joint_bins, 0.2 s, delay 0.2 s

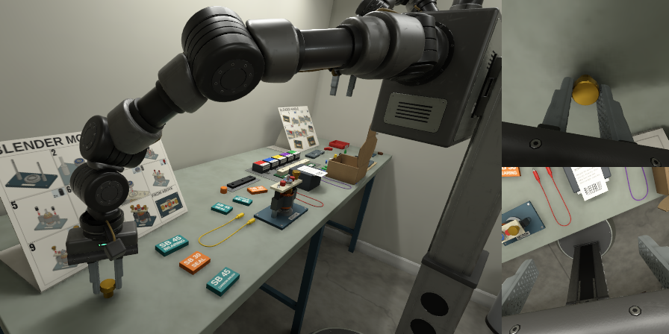R joints 142 12 -118 128 -46 31 -154, 376 -94 416, 0 0 -100, 0 -100 0, 110. L joints 70 74 -125 56 -39 22 -114, 322 750 28, 0 -1 -100, 31 95 -1, 27. Torso joints 901. Base. Camera -152 878 447, 66 -68 -32, -68 -72 11

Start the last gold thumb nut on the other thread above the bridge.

128 128 128 128 128 128 128 255 148 143 139 161 102 105 151 0 128 128 128 128
